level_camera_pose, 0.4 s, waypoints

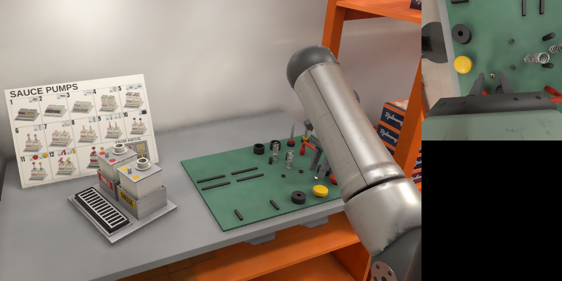R 318 613 920, -24 97 -10, -37 0 93, 33. Camera 1458, 0 48 88, 100 1 0
R579653480476597490463500593033

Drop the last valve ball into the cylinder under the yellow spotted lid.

R579658480
